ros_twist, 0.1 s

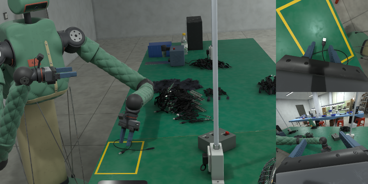R 601 -41 465, 30 95 -7, 95 -30 5, 110. L 675 156 57, 4 -42 -91, -100 -8 0, 44. Camera 2039 -727 888, -76 56 -33, 61 79 -9

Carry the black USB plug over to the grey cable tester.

right_twist: {linear: {x: 0.000, y: 0.003, z: 0.000}, angular: {x: 0.00, y: 0.00, z: 0.00}}
right_gripper: {position: 0.110}
left_twist: {linear: {x: -0.004, y: -0.004, z: -0.007}, angular: {x: 0.00, y: 0.00, z: 0.00}}
left_gripper: {position: 0.030}
